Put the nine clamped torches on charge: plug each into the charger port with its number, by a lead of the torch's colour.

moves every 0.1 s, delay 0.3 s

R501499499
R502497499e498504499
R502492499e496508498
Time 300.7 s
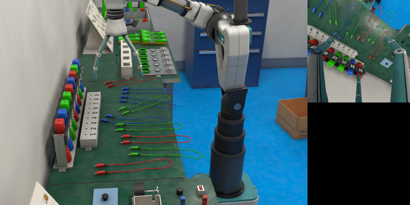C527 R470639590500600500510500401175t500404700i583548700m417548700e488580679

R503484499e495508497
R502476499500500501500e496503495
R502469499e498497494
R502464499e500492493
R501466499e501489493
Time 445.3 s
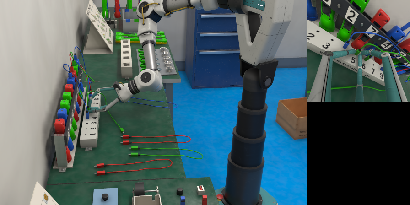C527 R435699631412547499493489599021t500479699i512510698m490510697e500610703

R561464490499501501500m506498500
R561461484493504501500m507497500e500506496
R558460479485509499500
R548462476476515494500
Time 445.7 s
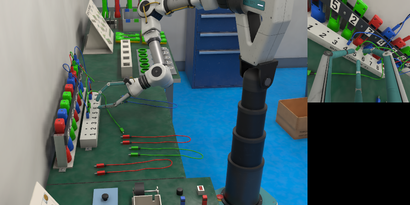C527 R450691630412547498493490599034t500479700i518511699m476513700e501610706

R537464475469520488500
R524469475468523480500i501500500
R514473476469524472500
R505479476472526467500
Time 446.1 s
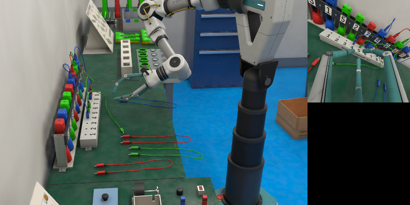C527 R467679623413550499503507600030t500479700i518511699m481511700e501613703

R500484477475527465500
R496491478478529464500
R493499479481531463500
R490510481486531461500
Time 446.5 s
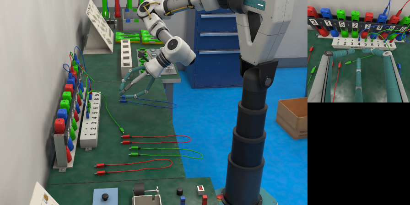C527 R472673616431573500536534587030t500479700i519511699m481511700e499610702

R488522482490528460500e491491487
R488535485494520464500
R490545488497512470500
R495547493498505480500
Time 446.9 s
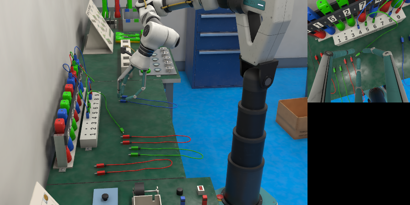C527 R471676610466594501574526562030t500479700i519511699m481511700e496606699

R498542496499502488500
R500528499
R501515500
hold
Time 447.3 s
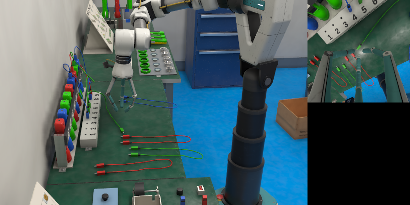C527 R470690606497600500586502550030t500479700i519511699m481511700e495609694

hold
hold
hold
R501516504501493500500
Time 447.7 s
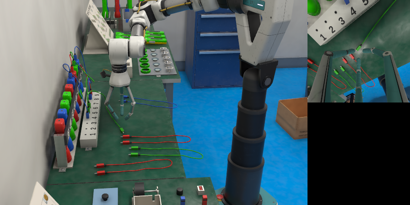C527 R470695606500600500587500550030t500479700i519511699m481511700e495610693

R501533509501486500500
R501541509501486500500
R501536506500491501500
R501526502
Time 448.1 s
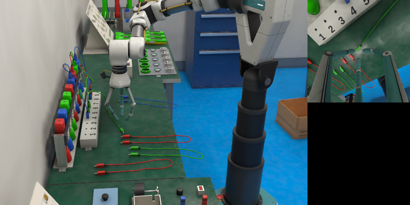C527 R470699607500600500584499555030t500479700i519511699m481511700e496611693

R501518500
R501511500
R501506500t500503500i498499500m503498500
Rt500506500i496498500m505497500
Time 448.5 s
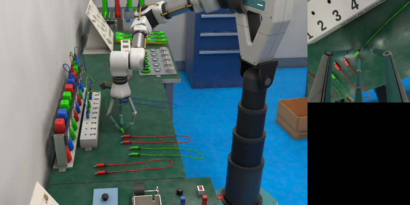C527 R470710608500600500579500561030t500479700i519511699m481511700e497615693

Ri496498500m505497500
Rt500506500i496498500m505497500
Rt500506500i496498500m505497500
Rt500506500i496498500m505497500
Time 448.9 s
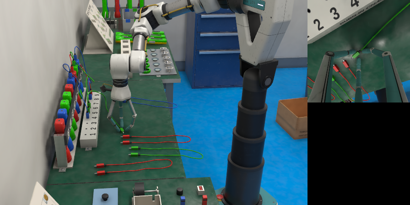C527 R470711608500600500579500561022t500484700i515509699m484509700e497616693

Rt500500499i496497500m501500500
Rt500500499i495496499
Ri495496499
Rt500508498i494496497m508495497
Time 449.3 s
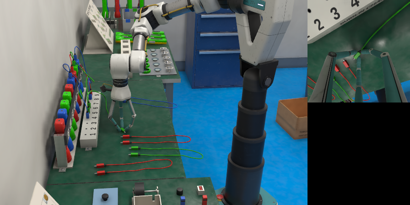C527 R470711608500600500579500561016t500487700i512508700m487508700e497616693

Rt500517494i484490493m520489492
Rt500525490i474484487m529483486
Rt500526489i475482486m525482487
Rt500526489i477482487m519481489
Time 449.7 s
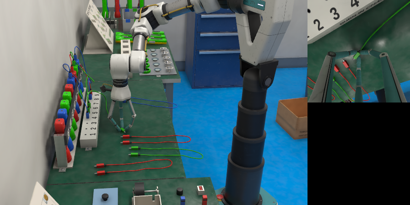C527 R469711608500600500579500561010t500488699i508507698m491507698e497616693

Rt500521492i482483490m514482492
Rt500517494i487486493m508484495
Ri487485493
Ri488485493m509484494
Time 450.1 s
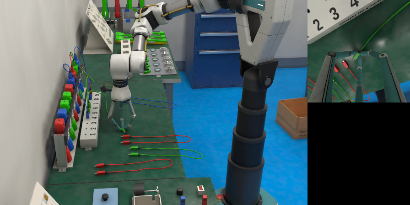C527 R470712609500600500579500561006t500489699i506506698m495507697e497616693

Rt500520492i485483491m513482492
R500498499t500524490i481480488m517479489
R500487499t500525490i480480488m518478489
R500474499t500523491i485482490m513480491
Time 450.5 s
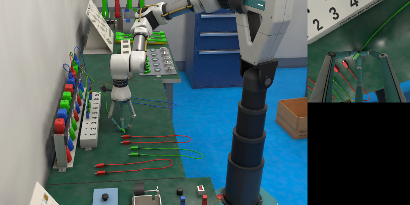C527 R470711609500600500579500561006t500488699i505506698m494506698e497616693

R499457499t500519493i491486494m507484494
R498444499
R496433498t500520492i491486494m507484494
R493426498t500522491i492485494e491468504
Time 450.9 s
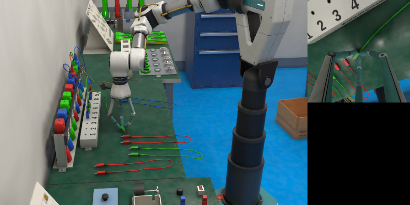C527 R469705608499600500579500561006t500487699i505505698m494505698e497614694

R491424498500498502500e491465503
R490423497501496505500t500522492m506484495e492467502
R489424495501492512500
R488427494502489519500i491484494m507483494
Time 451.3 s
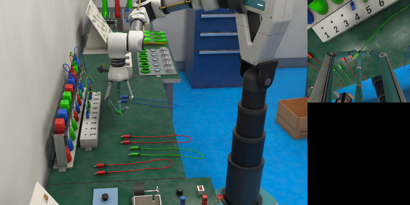C527 R467684608499600500579501561006t500487699i505505698m493505698e494604695

R488433493504485527500t500524491i490483493m509482493
R487440491506481532500i489482492m510481492
R486451489509479536500t500525490i488481492m511480492
R485461487511478538500t500527489i487480491m512479491
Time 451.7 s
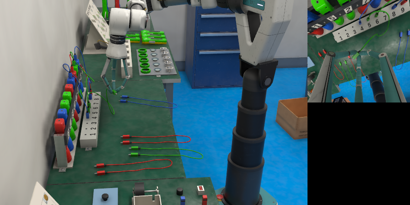C527 R461661607481598501571513570006t500487699i505504698m493504698e492596696

R484473486514479539500t500524491i490482493m509481493
R483483485516480539500t500522492i493483494m507483494
R481494484518482540500t500525491i491481493m510482493
R479502483520483539500t500527489i488480491m512480491
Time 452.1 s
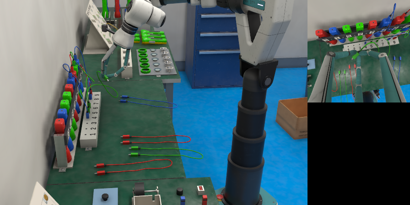C527 R453646603444583502544527586006t500486699i505504698m493504698e491594692

R474511482523484537500t500529488i487479490m513479491
R467517481526484532500
R457523480529485522500t500522492i494485495m506485495e494501474
R449525480530486512500i495485495e493491475
